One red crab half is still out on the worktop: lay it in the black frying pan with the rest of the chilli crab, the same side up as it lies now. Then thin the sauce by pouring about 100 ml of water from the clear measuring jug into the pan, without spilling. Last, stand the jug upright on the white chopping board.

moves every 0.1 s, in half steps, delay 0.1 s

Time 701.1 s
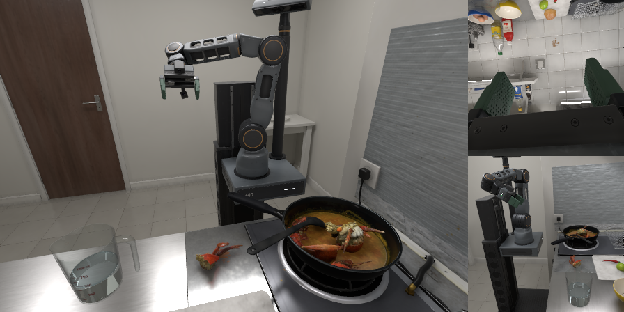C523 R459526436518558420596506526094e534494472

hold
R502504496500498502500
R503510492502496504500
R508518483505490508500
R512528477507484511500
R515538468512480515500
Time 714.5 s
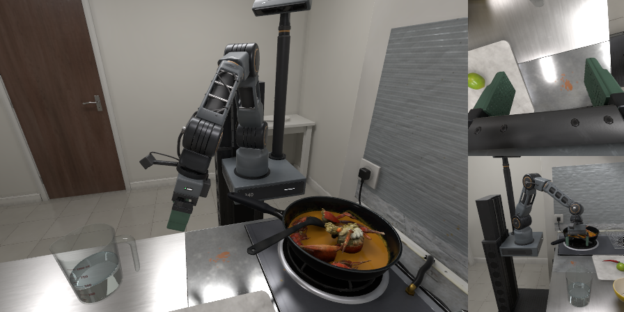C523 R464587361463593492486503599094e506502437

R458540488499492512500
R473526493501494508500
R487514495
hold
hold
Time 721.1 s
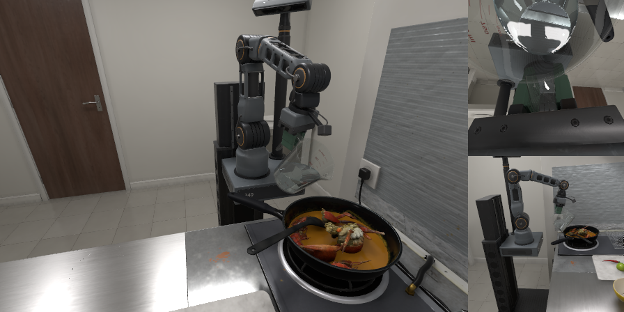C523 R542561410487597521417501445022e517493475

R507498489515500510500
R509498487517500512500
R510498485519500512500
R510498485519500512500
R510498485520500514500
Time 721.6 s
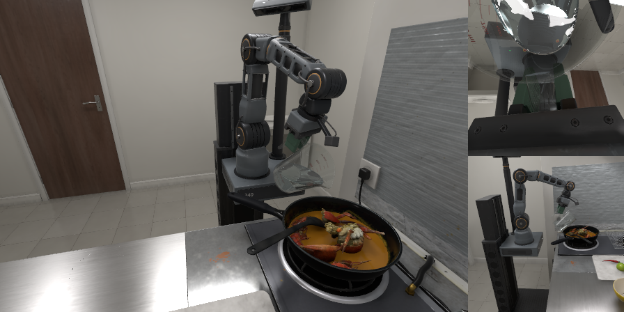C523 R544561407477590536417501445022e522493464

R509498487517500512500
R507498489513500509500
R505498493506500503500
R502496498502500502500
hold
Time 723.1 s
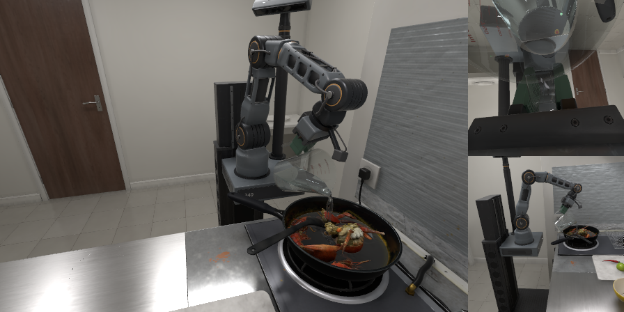C523 R546561404469581549417502445022e527496453

R496496504494500497500
R493496509487500493500
R489496513483500490500
R490496517478500486500
R490498517476500484500
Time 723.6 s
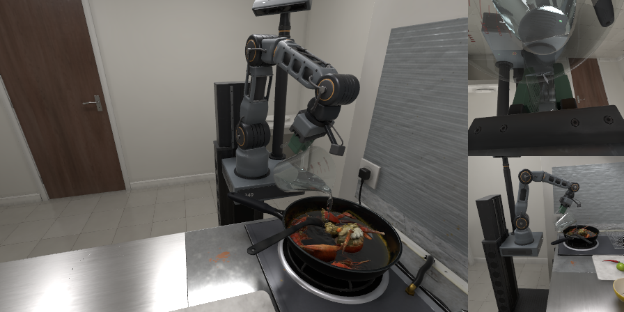C523 R545561405472586543417501445022e524494459

R490498515478500484500
R489500513480500484500
R493500511485500490500
R497500506489500493500
R498498502494500497500
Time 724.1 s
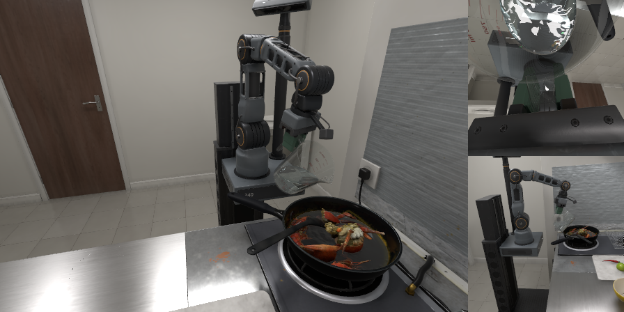C523 R542562410485596525417502445022e518493474

hold
hold
hold
hold
hold
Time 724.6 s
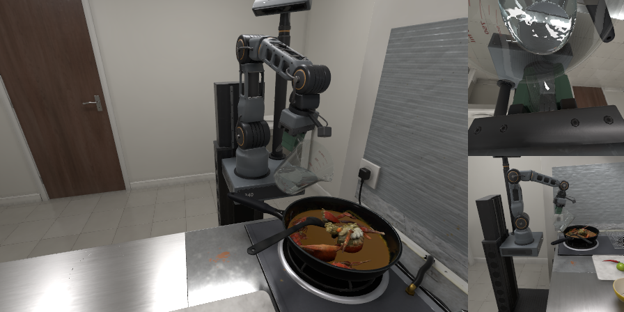C523 R542562410487597522417501445022e517493475

hold
hold
R500498500498500498500
hold
hold
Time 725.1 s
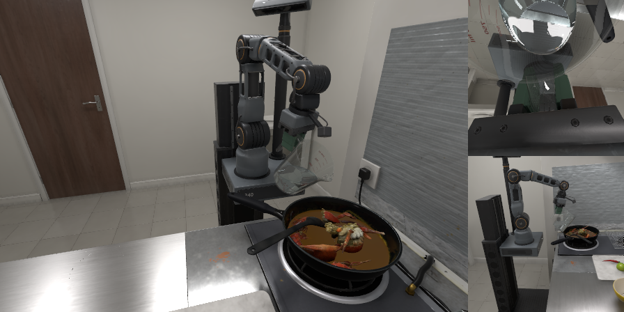C523 R542562410487597521417501445022e517493476

hold
hold
hold
hold
hold
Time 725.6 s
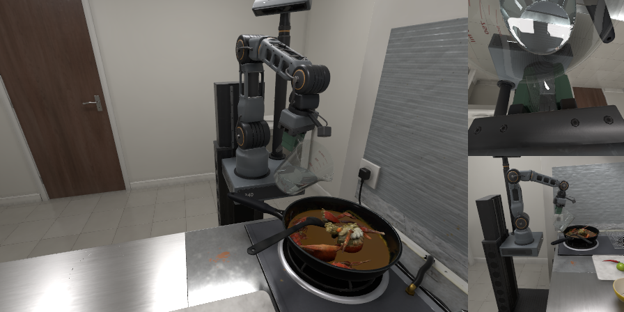C523 R542562410487597521417501445022e517493476

hold
hold
hold
hold
hold
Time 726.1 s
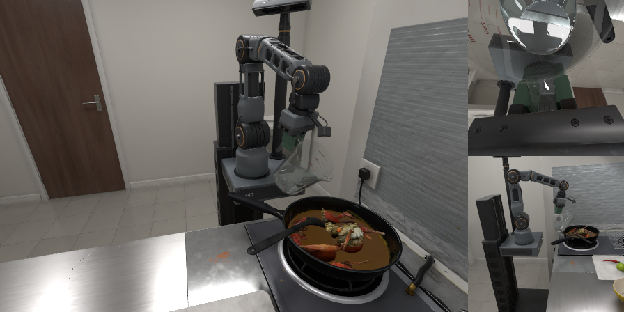C523 R542562410487597521417501445022e517493476

R491496493496502498500
R480494484494504497500
R467494471487508495500
R453494461483512492500
R436492451477516490500
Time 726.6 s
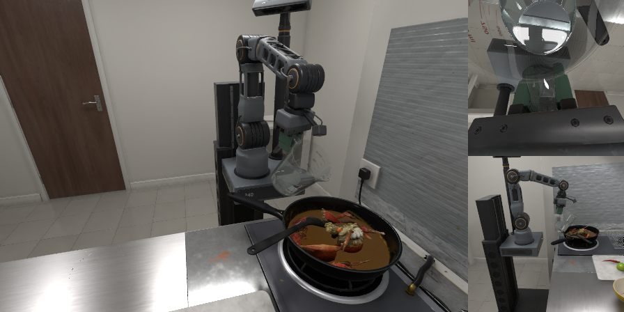C523 R538562407490598517415500447022e517493477

R425490442475518489500
R418490434472520487500
R416490433470520487500
R418492431471520491500
R420496428473520491500
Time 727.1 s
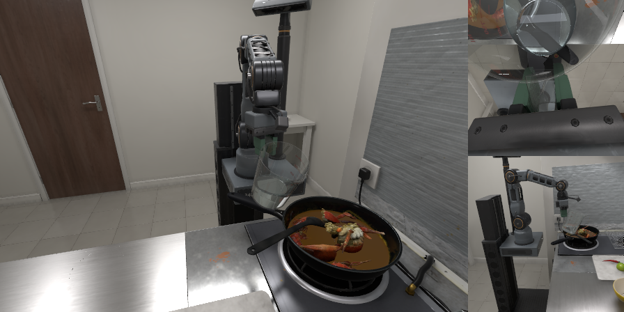C523 R518561392502600495407500462022e518493477

R423502424477520492500
R425506420479520494500
R430512415481522496500
R432518415484522498500
R434522413484520498500
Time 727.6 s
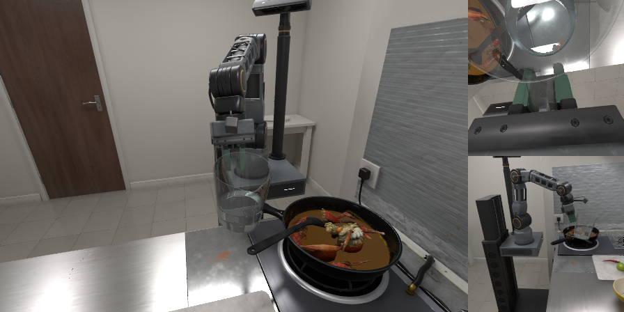C523 R498563371505597475402500481022e516493464

R436522414484520498500
R439530420484518498500
R444540428486516498500
R451556437486512500500
R460566446488508499500
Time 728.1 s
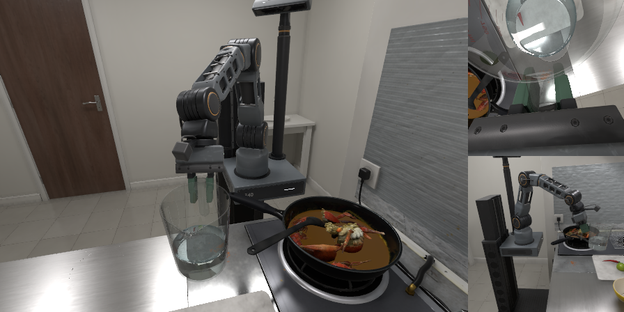C523 R481571350501593463400500498022e508498445

R470576461490504499500
R477582470492502501500
R486582479494500501500
R492572485
R495560492
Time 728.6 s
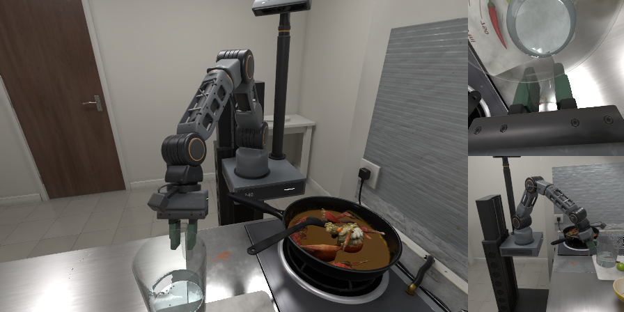C523 R473592340499590457400500502022e502507431

R498548496
R500536498
R500524498
R500512500
R500504500
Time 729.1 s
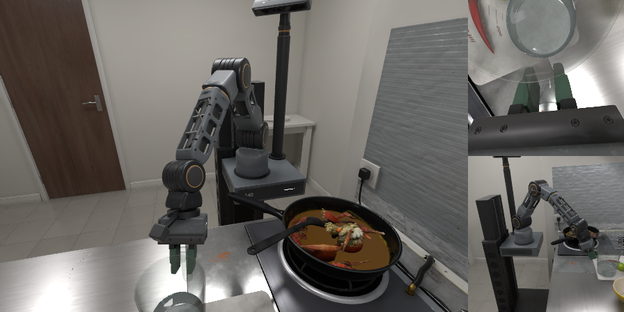C523 R472605339499590457400500502022e499512425

R500502500
hold
R502502500498500500500
hold
hold
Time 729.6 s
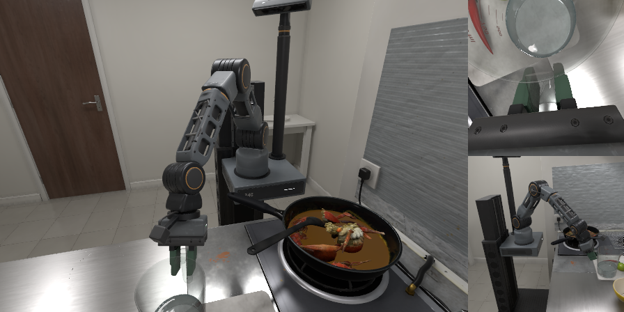C523 R472606339499590456400500502022e499512425

R500504498500500500528
hold
hold
hold
hold
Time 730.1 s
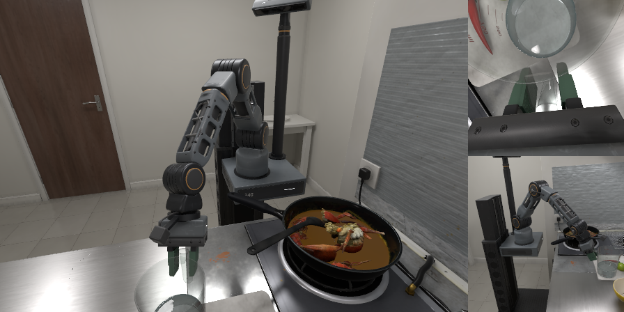C523 R472606339499590456400500502034e499512425

hold
R500498502
R501494508
R502490516500500500540
R501480530500500500540
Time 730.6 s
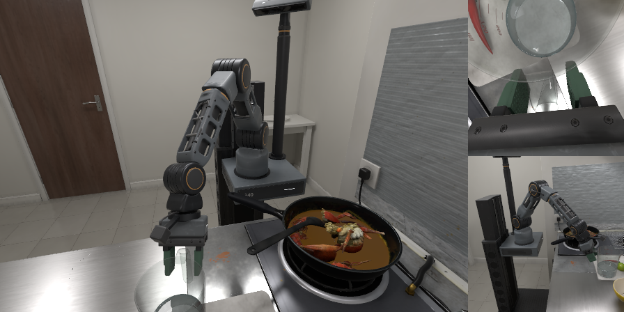C523 R472606340499590456400500502050e499511425

R501470544500500500540
R500458558500500500540
R501454568500500500535
R502452570
R501452568
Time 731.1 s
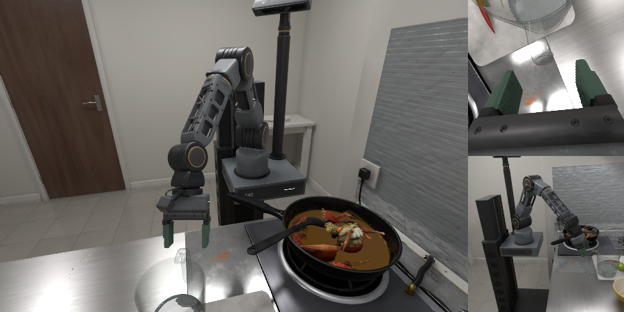C523 R473597352499590456400500502077e502503437

R502462552
R502476534
R500490514
hold
hold
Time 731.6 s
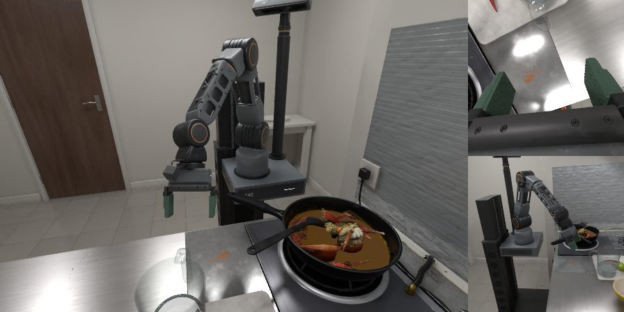C523 R473588364499590455400500502094e506497449

hold
hold
hold
hold
hold
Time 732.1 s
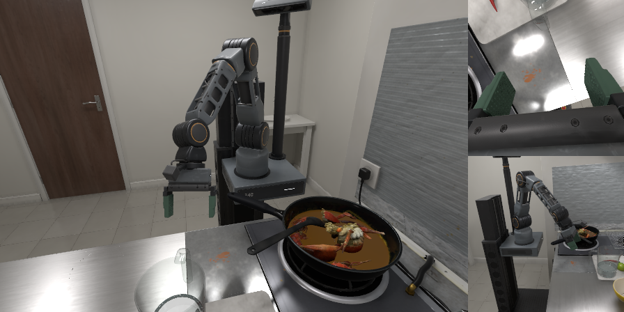C523 R473589364499590456400500502094e506497449

hold
hold
hold
hold
hold
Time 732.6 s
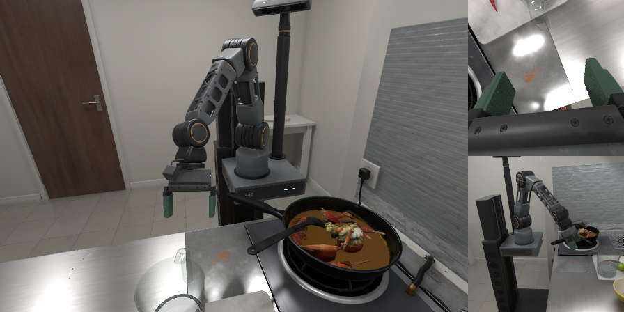C523 R473589364499590456400500502094e506497449

hold
hold
hold
hold
hold
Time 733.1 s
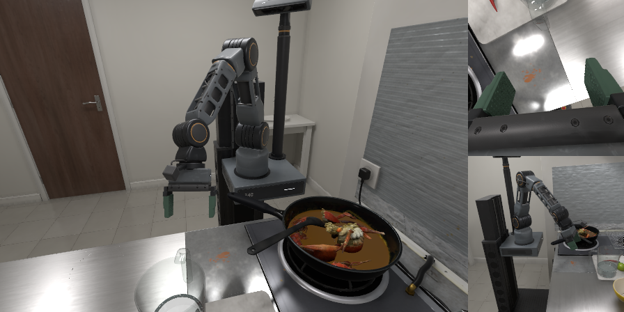C523 R473589364499590456400500502094e506497449

done
